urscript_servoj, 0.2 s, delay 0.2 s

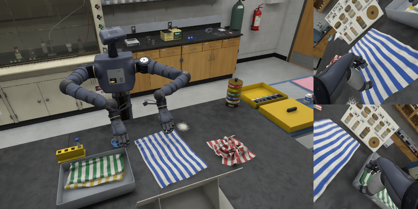R joints 98 12 -108 75 -111 51 -122, 666 21 118, 3 1 -100, 96 29 3, 50, tips 15 14 124, 21 79 125, 4 79 126, -12 80 121, -28 82 109. L joints 71 58 -77 110 47 -72 64, 569 272 81, 0 0 -100, -99 -15 0, 50, tips 15 -14 124, 21 -79 125, 4 -79 125, -13 -80 122, -28 -82 109. Torso joints 728. Base. Camera 1571 98 899, -84 12 -52, 17 98 -5
servoj([1.7071, 0.2174, -1.8791, 1.3011, -1.9395, 0.8896, -2.1322]) # right
rq_move(123) # right
set_thumb([0.015, 0.014, 0.124]) # right
set_index([0.021, 0.079, 0.125]) # right
set_middle([0.004, 0.079, 0.126]) # right
set_ring([-0.012, 0.080, 0.121]) # right
set_little([-0.028, 0.082, 0.109]) # right
servoj([1.2317, 1.0190, -1.3396, 1.9159, 0.8142, -1.2605, 1.1170]) # left
rq_move(122) # left
set_thumb([0.015, -0.014, 0.124]) # left
set_index([0.021, -0.079, 0.125]) # left
set_middle([0.004, -0.079, 0.125]) # left
set_ring([-0.013, -0.080, 0.122]) # left
set_little([-0.028, -0.082, 0.109]) # left
set_torso([0.728])
set_base([0.000, 0.000, 0.0000])

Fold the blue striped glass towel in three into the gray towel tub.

servoj([1.6398, 0.0395, -1.8791, 1.1850, -1.9540, 0.8811, -2.1224]) # right
rq_move(124) # right
set_middle([0.004, 0.079, 0.125]) # right
servoj([1.2002, 1.1199, -1.3182, 1.8621, 0.8608, -1.1542, 1.0070]) # left
set_little([-0.028, -0.081, 0.109]) # left
set_base([0.000, 0.000, -0.0004])
